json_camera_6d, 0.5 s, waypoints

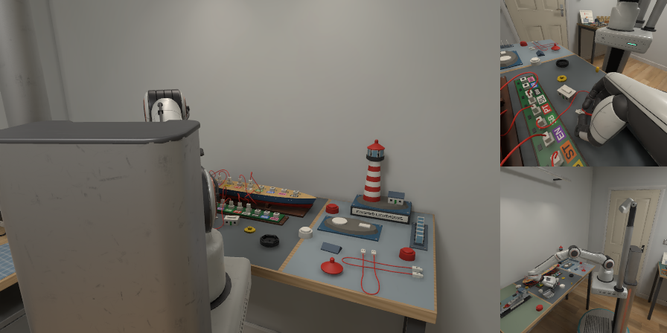R -132 189 1233, 53 79 32, 15 28 -95, 3, tips 24 48 155, 25 85 157, 9 61 105, -14 57 94, -30 56 84. Base. Camera 534, -2 -96 -29
{"arm": {"position": [-0.132, 0.189, 1.233], "rotation": [0.837, -0.547, -0.028, 0.151, 0.280, -0.948], "gripper": 0.003, "thumb": [0.024, 0.048, 0.155], "index": [0.025, 0.085, 0.157], "middle": [0.009, 0.061, 0.105], "ring": [-0.014, 0.057, 0.094], "little": [-0.030, 0.056, 0.084]}, "base": [0.000, 0.000, 0.000]}

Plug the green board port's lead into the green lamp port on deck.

{"arm": {"position": [-0.129, 0.190, 1.236], "rotation": [0.836, -0.547, -0.028, 0.151, 0.279, -0.948], "gripper": 0.003, "thumb": [0.025, 0.048, 0.155], "index": [0.024, 0.084, 0.157], "middle": [0.008, 0.062, 0.105], "ring": [-0.014, 0.057, 0.093], "little": [-0.030, 0.056, 0.084]}, "base": [0.000, 0.000, 0.000]}
